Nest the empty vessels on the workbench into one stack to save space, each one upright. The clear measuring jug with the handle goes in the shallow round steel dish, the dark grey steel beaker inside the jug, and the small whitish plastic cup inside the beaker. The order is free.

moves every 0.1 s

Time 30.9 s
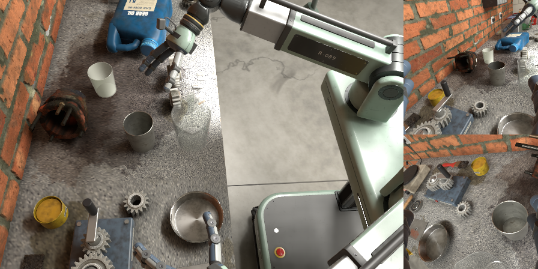C557 R469675409442552437452540578126t500425646i512574647m488574647e528648440 L487665301446510583583524551126t500575645i512426647m488426647e541661265

R500499500t500501500i500499500m500499500 L500499500
R500502500501500500500t500511500i500489500m500489500 L500501504
R499505500503501499500t500508503i500494502m500494502 L501504509499501499500
R497513499507503497500t500503500i500496500m500496500 L502510520498502497500
R495522498512505495500t500501499i500497499m500497499 L504517532497504496500
R494531497517507494500t500500498i500498499m500498499 L505524545496505494500
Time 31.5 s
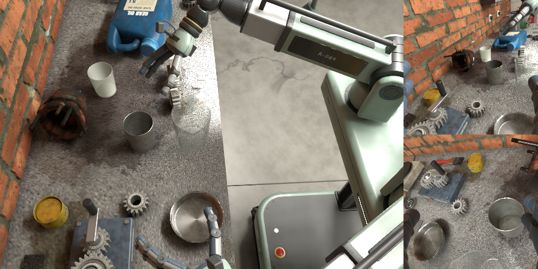C557 R469679409442557441454537581117t500432647i512566648m488566648e527649438 L488668306447513584584523549126t500575645i512426647m488426647e540662269

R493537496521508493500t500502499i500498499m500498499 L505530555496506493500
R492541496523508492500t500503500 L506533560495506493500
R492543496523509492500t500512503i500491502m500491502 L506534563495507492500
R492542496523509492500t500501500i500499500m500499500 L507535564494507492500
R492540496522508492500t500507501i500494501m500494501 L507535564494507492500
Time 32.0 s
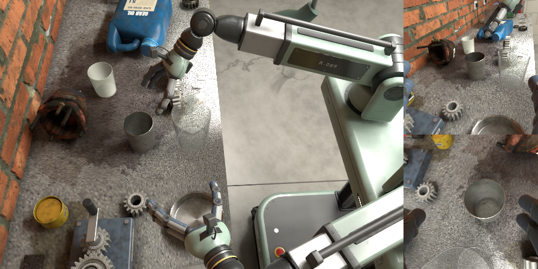C557 R466695408444576467467516593103t500440647i512560648m488560648e524653425 L490681329456522587590517541126t500575645i512426647m488426647e539667286

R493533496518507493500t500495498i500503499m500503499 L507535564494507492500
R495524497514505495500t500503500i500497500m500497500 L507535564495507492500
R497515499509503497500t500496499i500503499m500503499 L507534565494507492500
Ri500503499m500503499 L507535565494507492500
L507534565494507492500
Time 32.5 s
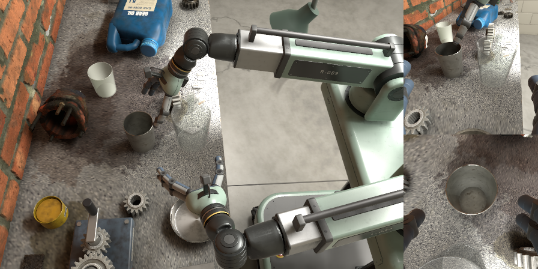C557 R464705407448584485474500596106t500438646i512561647m488561647e520656415 L493695354468533589595510531126t500575645i512426647m488426647e537673305

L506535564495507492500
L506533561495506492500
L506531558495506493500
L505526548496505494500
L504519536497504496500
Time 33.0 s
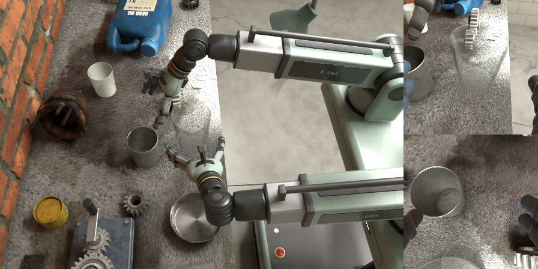C557 R464705407448584486474500596109t500436646i512563646m488563646e520657415 L495708377479542588597502522126t500575645i512426647m488426647e533680324

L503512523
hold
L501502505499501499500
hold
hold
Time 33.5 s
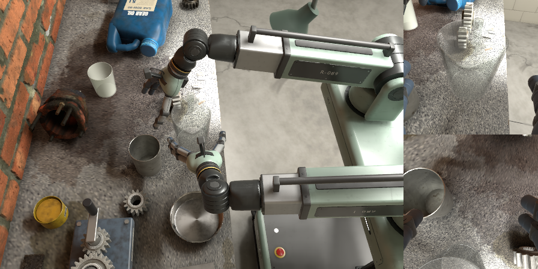C557 R464705408448584486474500596109t500436646i512563646m488563646e520657415 L496711383482544588598500520126t500575645i512426647m488426647e532681329

L500499500500500500500
hold
R501499496 L501500501500498500500
R501500491501500499500 L503502503500497500500
R502500480501498497500 L505507510500493500500
R503501469502497494500 L506513519500489500500
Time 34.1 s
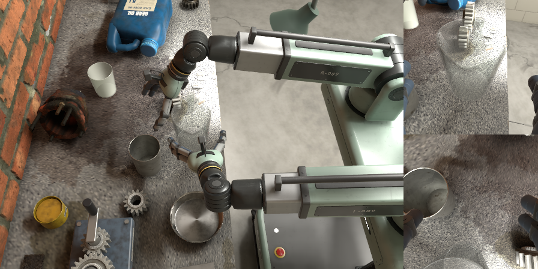C557 R464705405449585486473500596109t500436646i512563646m488563646e520656413 L496712384480544587597500523126t500575645i512426647m488426647e534682330

R504502459502495493500 L504520528500488500500
R504503452502495492500 L499526534500490500500
R501510454502495492500 L494529535
R496519459502496493500 L491529533t500499500i500501500m500501500
R491528470502497495500 L490525529t500497501i500502501m500502501
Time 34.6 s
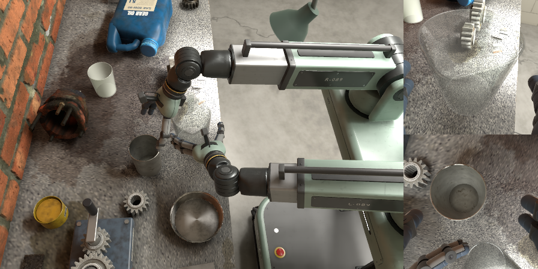C557 R465708389458590486467500595109t500436646i512563646m488563646e515656400 L496722396470544585594500534126t500575645i512426647m488426647e538689340

R487533480t500501499i500498500m500498500 L491521524t500491503i500507502m500507502
R487533488t500504500i500497501m500497501 L493517519t500497501i500503501m500503501
R487530493t500511501i500492501m500492501 L495514516t500492503i500507502m500507502
R490525495t500504501i500497501m500497501 L496509512t500503499i500498499m500498499
R491519496t500510501i500492501m500492501 L498505507t500498500i500502500m500502500
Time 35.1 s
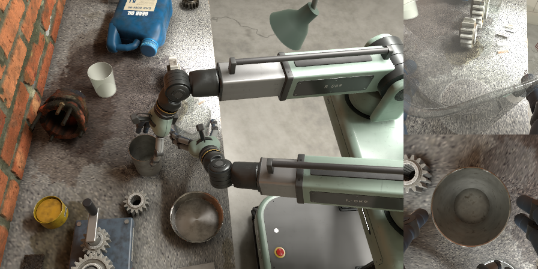C557 R460720383461591486466500594097t500444646i512558647m488558647e509665395 L493729404470544585594500534118t500568648i512432648m488432648e535695347

R494513498t500499500i500499500m500499500 Lt500494501i500504501m500504501
R497507499t500506500i500493500m500493500 Lt500491502i500507502m500507502
Rt500498499i500500499m500500499 Lt500505498i500497499m500497499
Rt500497499i500502499m500502499 Lt500507497i500495498m500495498
Rt500501499i500497499m500497499 Lt500503497i500498498m500498498
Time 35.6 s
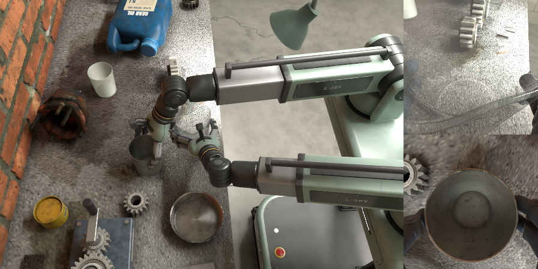C557 R459724383461591486466500594092t500445646i512554647m488554647e507668395 L493729405470544585594500534119t500568647i512432648m488432648e535696347

Rt500503499 Lt500497498
Rt500505500 Lt500495499i500503499m500503499
Rt500504500i500495500m500495500 Lt500495499i500503499m500503499
Rt500498500i500499500m500495500 Lt500497500i500503499m500503499
Rm500499500 Li500504500m500504500
Rt500511500i500491500m500492500 Lt500498500i500505500m500505500
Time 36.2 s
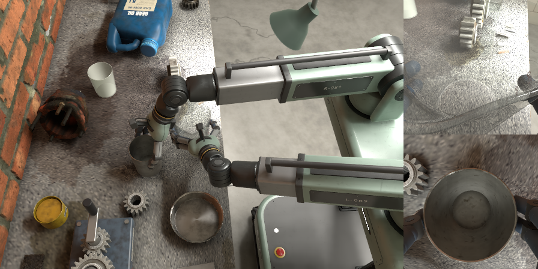C557 R459724383461591486466500594087t500446645i512550646m488549646e507668395 L493729405470544585594500534108t500563645i512437646m488437647e535696347

Rt500524499i500482500m500483500 Li500505500m500505500
Rt500532496i500476498m500476498 Lt500499500i500500501m500505500
Lt500495502i500504501m500504501
Rt500532495i500474497m500475497 Lt500482503i500514502m500512502
Lt500470501i500524501m500521502
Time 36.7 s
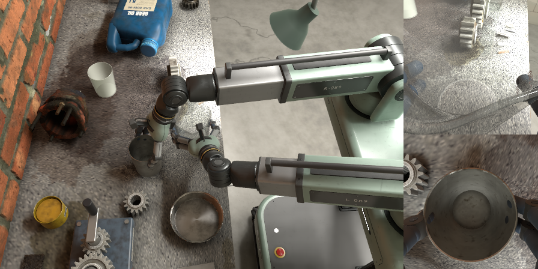C557 R459724383461591486466500594081t500450645i512548646m488547647e507668395 L493729404470544585594500534104t500561646i512440647m488440647e535696347

Lt500468500i500525501m500524501
R500499500 Lt500468499i500526501m500525501
hold
hold
Lm500526501
hold
hold
R500498499
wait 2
R500492500 L500492499
R500484500 L500485498500500501500
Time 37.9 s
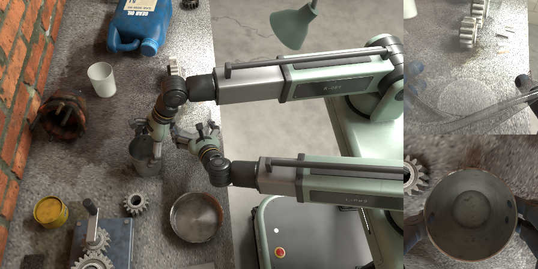C557 R458723383461591486466500594081t500450645i512548646m488547647e507668395 L493729404470544584594500534102t500560646i512440647m488441647e535695347

R497469500501498501500 L497471493500501503500
R492455499502497503500 L493461485500501506500
R483443497504494506500 L486457471500503512500
R475437496507491508500 L480458458500504517500
R468434495509488510500 L474462448500505521500
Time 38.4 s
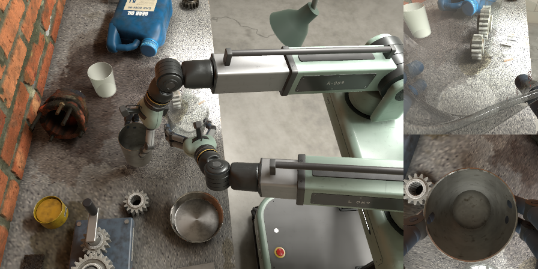C557 R453705382456589488460493591081t500450645i512548646m488547647e505656394 L488715395467540585594512531102t500560646i512440647m488441647e533686341

R465433494510486511500 L471464443499505523500
R466432493511485512500 L470465441499505524500
R470431492511485513500 L470466440499505524500
R480430489512484513500 L470466440499505524500
R492429485512484514500 L470466440499505524500
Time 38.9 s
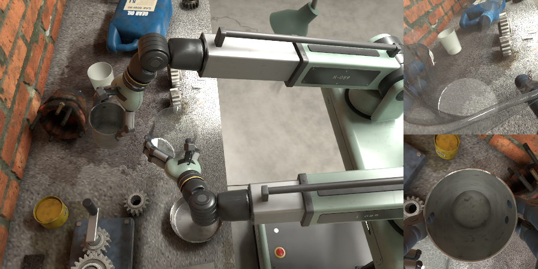C557 R441679379445583490445473579081t500450645i512548646m488547647e498637390 L476702373462530587588541524102t500560646i512440647m488441647e525681323

R509431481513483515500 L470467440499505524500
R524434478513483515500 L470466440500506525500
R537439476512484515500 L471466440500506525500
R547445475511485514500 L471466440499506524500
R554451475510486513500 L470466440499505524500
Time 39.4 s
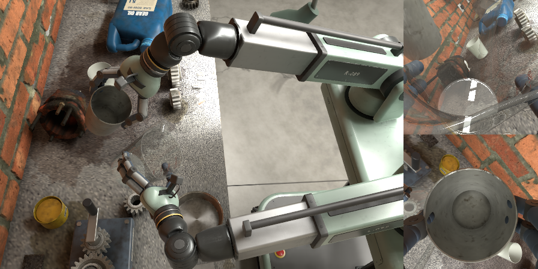C557 R452655370432572490437450560081t500450645i512548646m488547647e513621383 L464689350461519590572568517102t500560646i512440647m488441647e514676302

R559456474510487512500 L470466440499505524500
R561461473510488511500 L470467440499505524500
R562465471510488511500 L470467441500505524500
R562471468510487512500 L471468444500505523500
R561476463511486513500 L474471449500505521500
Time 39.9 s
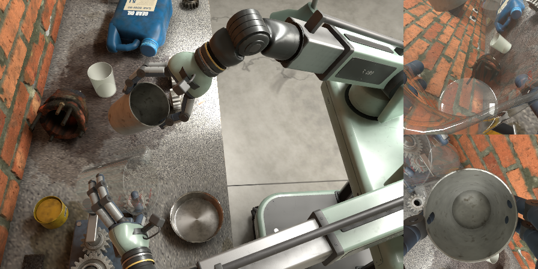C557 R475640359423563487438433541081t500450645i512548646m488547647e539615376 L453676327464507593548587512102t500560646i512440647m488441647e500671281

R556484458512485514500 L480477460499504516500
R550491453513484515500 L486483471499502512500
R540502449514483515500 L492489484500501507500
R531511446514483515500
R520522443514483515500
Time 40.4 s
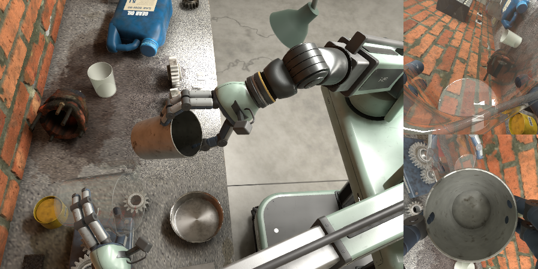C557 R491639339416550480447416515081t500450645i512548646m488547647e559621366 L448671317466503594536593510102t500560646i512440647m488441647e492669270

R512529441513484515500
R504534443512485515500
R499535448511486513500
R496530460508489510500
R496522472506492507500
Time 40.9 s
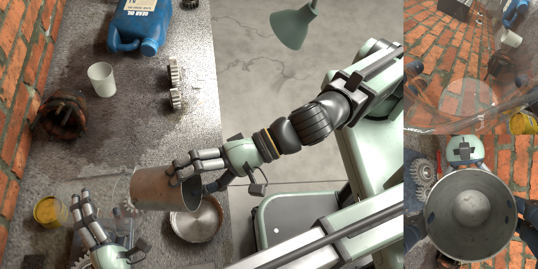C557 R492652319412538471462408493081t500450645i512548646m488547647e563636354 L448671317466503594536593510102t500560646i512440647m488441647e492669270

R498513484 L500499501
hold
hold
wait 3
Lt500470499i500527501
R500499502500500501500
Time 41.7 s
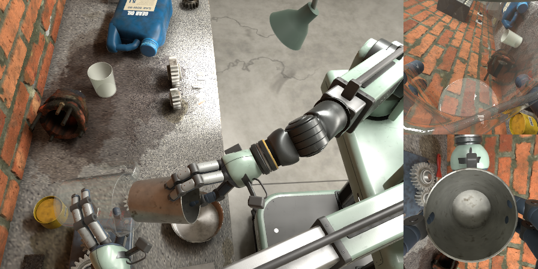C557 R492654316412537469464407490081t500450645i512548646m488547647e562640352 L448671317466503594536593510102t500560646i512441647m488441647e492669270

L501499502
R500499502
hold
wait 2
R496500503
R490502505500501500500
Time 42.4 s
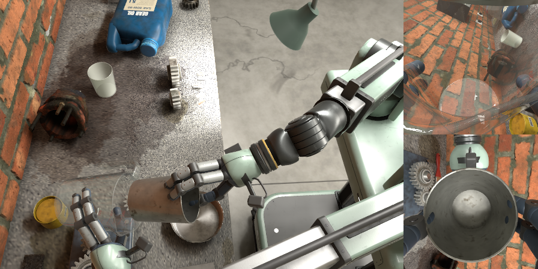C557 R491654316412536469465407490081t500450645i512548646m488547647e562640352 L448671318466503594536593510102t500561646i512441647m488442647e492669270

R483505506
R479507506
R476509505
R475510505
R475510504
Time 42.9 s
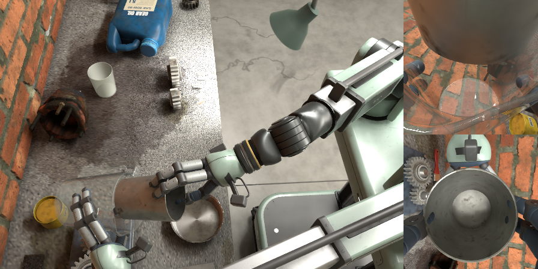C557 R483657318412537470465407490081t500450645i512548646m488547647e555642353 L448671318466503594536593510102t500561646i512441647m488442647e492669270

R475510504
R475510504
R476510504
R478510503
R481509503t500524498i500480499m500481499
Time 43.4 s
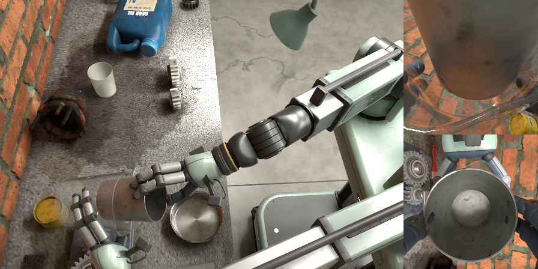C557 R474662319412537470465407490081t500450645i512548646m488547647e547645353 L448671318466503594536593510102t500561646i512441647m488442647e492669270

Rt500508500i500493500m500493500
R493502502t500499500i500501500m500501500
Rt500497500i500503500m500503500
Rt500496500i500506500m500506500
Rt500487500i500516500m500517500
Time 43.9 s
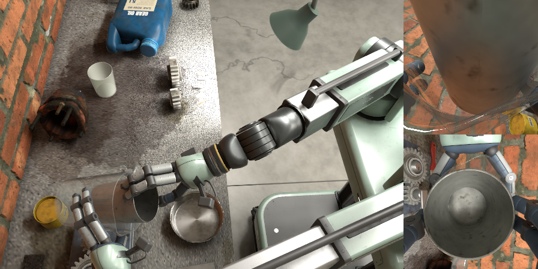C557 R470663320412537470465407490088t500446645i512551647m488550647e544646353 L448671318466503594536593510102t500561646i512441647m488442647e492669270

Rt500486500i500513500m500514500
Rt500486499i500509500m500509500 Lt500468499i500525500m500523500
Rt500497500i500502500
Rt500502500
Rt500505501
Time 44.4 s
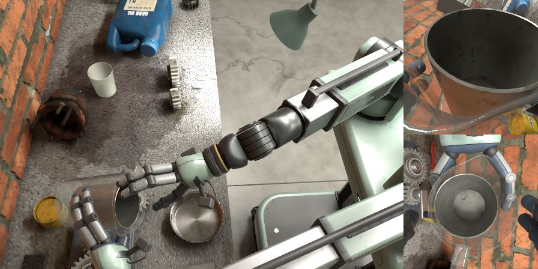C557 R470663320412536470465407490113t500433645i512563647m488563647e544647353 L448671318466503594536593510102t500562645i512442647m488443647e492669270

hold
hold
hold
R506497502
R513494504
R526489508
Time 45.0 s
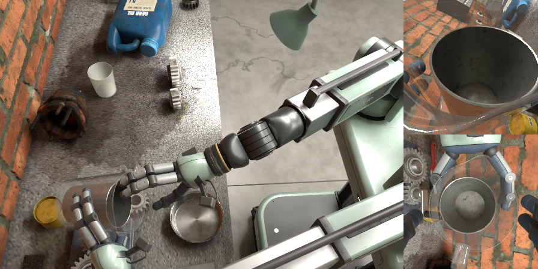C557 R472663320412536470465407490110t500436646i512563647m488563647e545646353 L448671318466503594536593510102t500562645i512442647m488443647e492669270

R535485512499501500500t500504500i500496500m500496500
R536485520496504499500
R530490528492508498500
R513499533487512497500t500504501i500497501m500497501
R497507534484515496500t500500499i500499500m500499500
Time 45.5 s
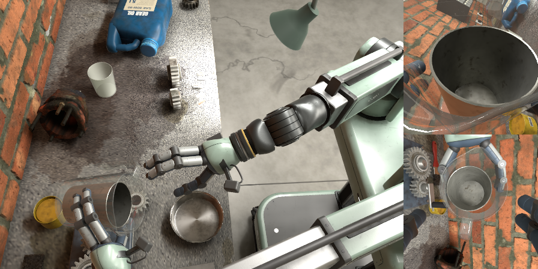C557 R483659328411536473463407499102t500440646i512560647m488559647e556644359 L448671318466503594536593510102t500562645i512442647m488443647e492669270

R483513535482517495500t500504501i500495501m500496501 L500499500500500499500
R477516535482518495500t500498499i500501499m500502499 L500500499500500497500
R475517538482518496500t500504500i500497500m500497500 L501501499499500495500
R476518540482518496500t500498499i500502499m500502499 L502501499499500494500
R478518544482518497500 L502502499499500493500
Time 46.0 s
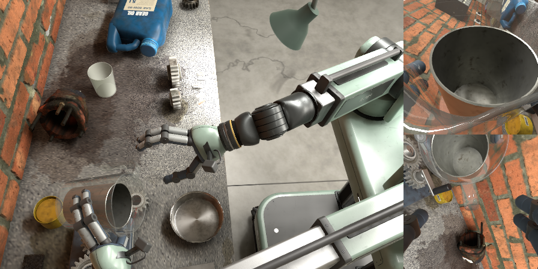C557 R475665342408536485461413529097t500443646i512557647m488557647e552649364 L448672317466505594540591510102t500562645i512442647m488443647e492668270

R480518547482519497500 L502502498499500493500
R483519550482519497500 L502502498500500494500
R484519552482519497500 L502501499500501495500
R486519555482519498500
R487519557482519498500 L501500500500500498500
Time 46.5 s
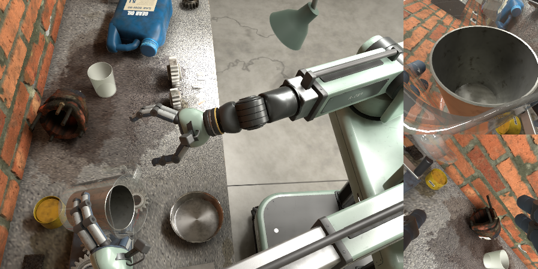C557 R468673361408538499469425558101t500440645i512559646m488559646e546654373 L449673317467508594547588509102t500562645i512442647m488443647e492668269

R488519559482519498500
R489520560482519498500
R489520561483519498500
R489520562483520499500
R487521561483520499500
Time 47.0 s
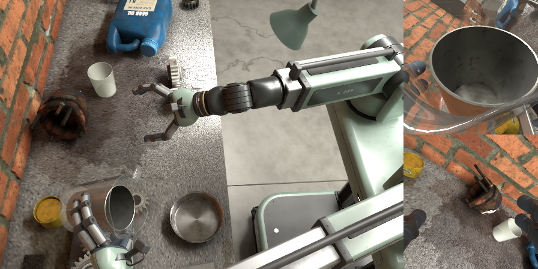C557 R463681384410542513485443580101t500440645i512559646m488559646e542658385 L449673316466509594548587509102t500562645i512442647m488443647e492668269

R485522560483520499500
R483522559484520500500
R480523558484521500500
R477524556484521501500
R475525555484521501500
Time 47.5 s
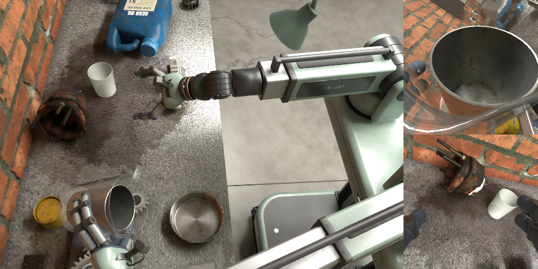C557 R456690408415546527508462592101t500440645i512559646m488559646e533663396 L449673317466509594548587509102t500562645i512442647m488443647e492668269

R472526553485521501500
R470527552486522501500
R468528551486522502500
R466528549486522502500
R464528548486522503500
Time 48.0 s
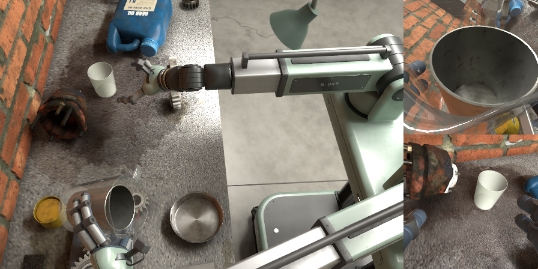C557 R445701428424551540536481592101t500440645i512559646m488559646e516669405 L449673317466509594548587509102t500562645i512442647m488443647e492668269

R462528546487522503500
R463527542488521503500
R465525538489519503500
R472520530491515502500
R480514522494511501500
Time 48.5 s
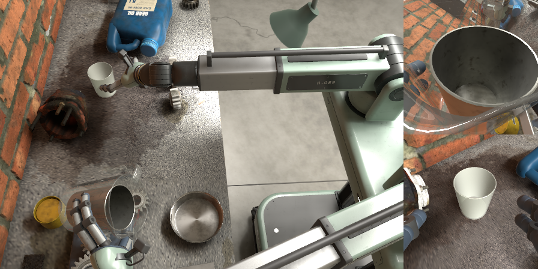C557 R431712444434556551560497580101t500440645i512559646m488559646e496676413 L449673317466509594548587509102t500562645i512442647m488443647e492668269

R489508512
hold
hold
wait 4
R501499499
hold
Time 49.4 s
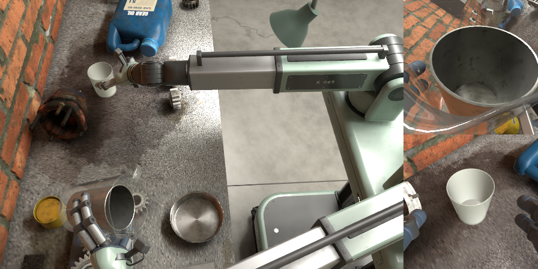C557 R428714447437558552564499577101t500440645i512559646m488559646e491677415 L449673317466509594548587509102t500562645i512442647m488443647e492668269

hold
R497501502
R493505506
R485512513
R479517518
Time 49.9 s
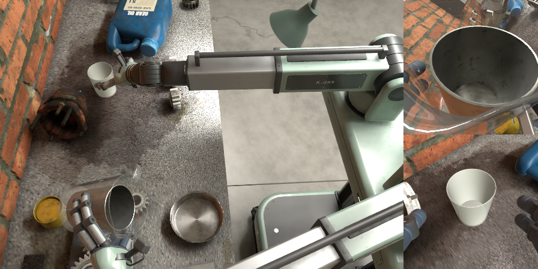C557 R426716448437558552564499577101t500440645i512559646m488559646e490678416 L449673317466509594548587509102t500562645i512442647m488443647e492668269

R475520521
R475521521t500504500i500496500m500496500
R478519519t500505501i500497501m500497501
R482517517t500504500i500496500m500496500
R486512513t500503500
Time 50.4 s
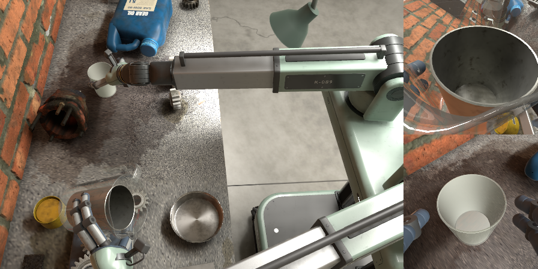C557 R417724456437558552564499577095t500444646i512556647m488556647e480685422 L449673317466509594548587509102t500562645i512442647m488443647e492668269

R489510510t500507500i500495500m500495500
R493506506t500499500i500499500m500499500
Rt500498500
Ri500502500m500502500
Rt500503500i500495500m500495500
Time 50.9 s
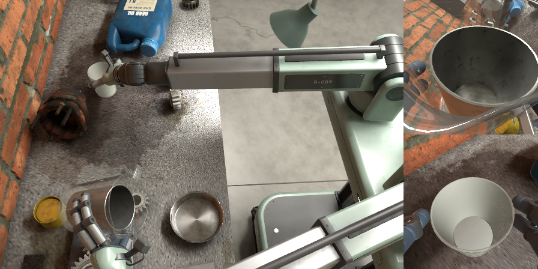C557 R414726459437558552564499577092t500444646i512554647m488554647e477688424 L449673317466509594548587509102t500562645i512442647m488443647e492668269

Rt500505500i500495500m500496500
Rt500506500m500495500 Lt500467500i500523500m500521500
Ri500495500m500495500
Ri500495500m500495500
Ri500495500m500495500
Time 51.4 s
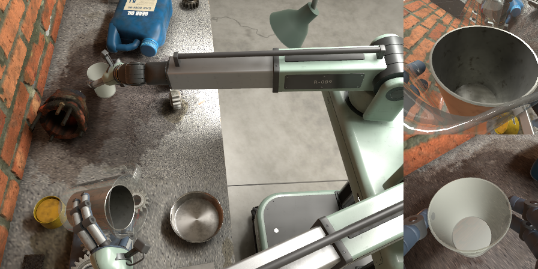C557 R414726459437558552564499577079t500450646i512547647m488546647e477688424 L449673317466509594548587509102t500562645i512442647m488443647e492668269

Rt500502500i500499500m500495500
Rt500498500i500501500m500495500
Ri500501500m500499500
Rt500505500i500496500m500498500
Rt500511500i500493500m500495500
Rt500514500i500490500m500491500
Rm500491499
Rt500512499i500489499m500489499
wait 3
R501492500
R502484498500499500500
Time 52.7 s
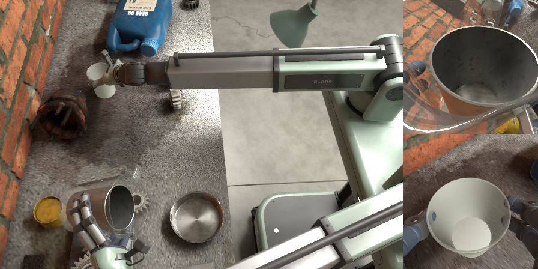C557 R414726459437558552564499577075t500451645i512545647m488543647e477688424 L449673317466509594548587509102t500562645i512442647m488443647e492668269

R507473490501496500500
R514467478503493498500
R523471462505488497500
R531479448507484495500
R536485440509480495500
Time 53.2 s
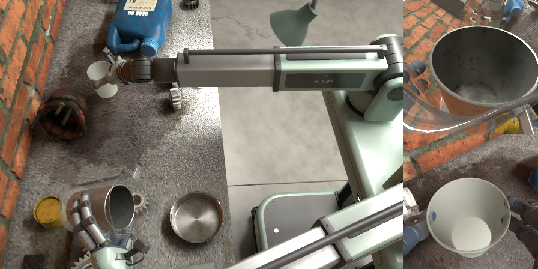C557 R419717449433557548555494583075t500451645i512545647m488543647e485680418 L449673317466509594548587509102t500562645i512442647m488443647e492668269

R539484438510478495500 Lt500466500
R540478439511477496500
R540470442511476497500
R540463446511476498500
R539458448511476499500
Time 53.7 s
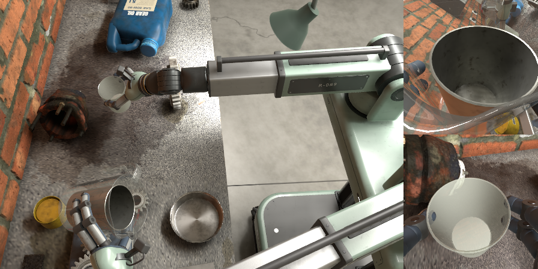C557 R434708425424555534527479594075t500451645i512545647m488543647e506673406 L449673317466508594548587509102t500562645i512442647m488443647e492668269

R538454450510476500500
R538452452510476500500
R537450454510476501500
R537449455511476501500
R536448456511476501500
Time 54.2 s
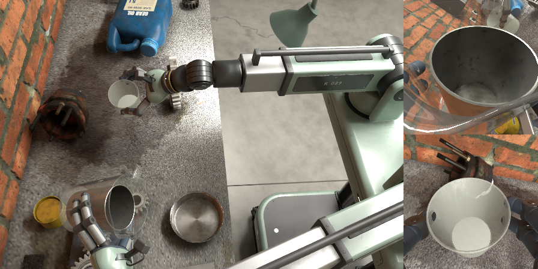C557 R448690406416551516497466594075t500451645i512545647m488543647e525660399 L449673317466508594548587509102t500562645i512442647m488443647e492668269

R536447457511476501500
R535445458510476502500
R535445458510476502500
R535444459510476502500
R535445458510476502500
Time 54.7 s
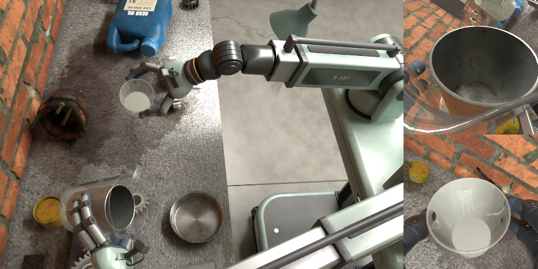C557 R462669389413549496469453583075t500451645i512545647m488543647e539645396 L449673317466508594548587509102t500562645i512442647m488443647e492668269

R534447457510476502500
R533449456510476503500
R532452455510475504500
R531456455510475505500
R529460454510475505500
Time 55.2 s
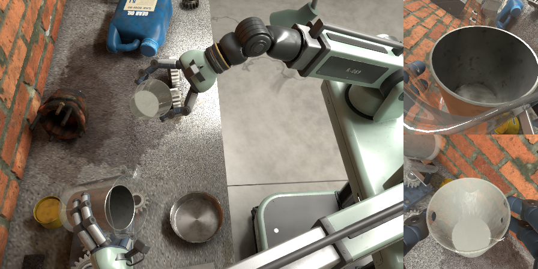C557 R474650371416548475448441562075t500451645i512545647m488543647e548631392 L449673316466508594548587509102t500562645i512442647m488443647e492668269

R527465453510475506500
R525470452510475506500
R524476451509475507500
R521483450508476508500
R519491449508476509500
